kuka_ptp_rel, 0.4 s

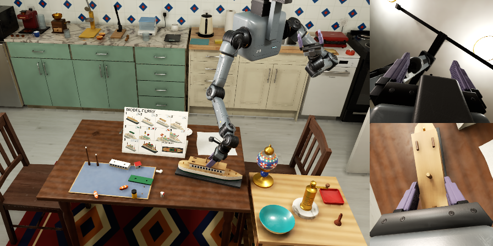R joints 6 27 7 64 4 -93 -61, 349 -595 117, -38 -34 -86, -67 74 0, 57. L joints 51 30 -71 116 44 37 -139, 384 -10 795, -12 -45 88, 78 50 37, 94. Torso joints 618. Base. Camera 1499 -1497 1379, -70 44 -56, 52 85 1

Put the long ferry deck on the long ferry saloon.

R: PTP_REL {A1 0.70, A2 -0.20, A3 -0.52, A4 -2.00, A5 -0.04, A6 1.35, A7 0.31}
R: GRIP(69.8)
